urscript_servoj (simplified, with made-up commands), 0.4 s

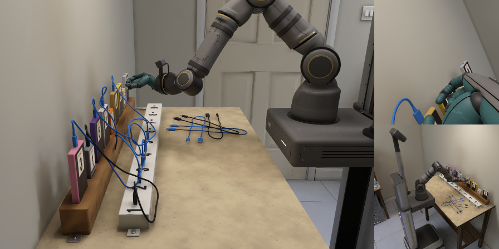R joints 21 39 24 112 35 -63 46, 628 -87 1003, 96 8 -26, 11 -99 10, 12, tips 16 22 91, 15 57 92, 6 37 57. Torso joints 564. Base. Camera 472 986 1243, -3 -94 -33, -100 3 1
servoj([0.3692, 0.6783, 0.4138, 1.9628, 0.6195, -1.0969, 0.8094])
rq_move(216)
set_thumb([0.016, 0.022, 0.091])
set_index([0.015, 0.057, 0.092])
set_middle([0.006, 0.037, 0.057])
set_torso([0.564])
set_base([0.000, 0.000, 0.0000])

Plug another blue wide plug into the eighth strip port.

servoj([0.4157, 0.5918, 0.2261, 2.2010, 0.0367, -1.2463, 0.7945])
rq_move(212)
set_thumb([0.015, 0.021, 0.091])
set_index([0.014, 0.058, 0.092])
set_middle([0.006, 0.037, 0.062])
set_base([0.000, 0.000, -0.0001])
